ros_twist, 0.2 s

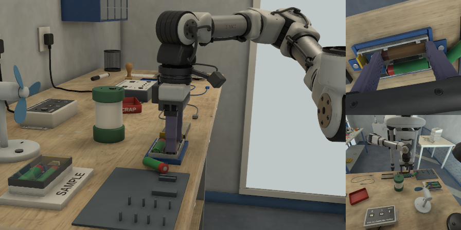R 563 -59 35, 0 1 -100, 3 100 1, 64. Camera 468 712 291, 12 -96 -25, -99 -13 3

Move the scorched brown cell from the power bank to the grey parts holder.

twist: {linear: {x: 0.002, y: -0.009, z: 0.012}, angular: {x: 0.32, y: 0.00, z: 0.00}}
gripper: {position: 0.053}
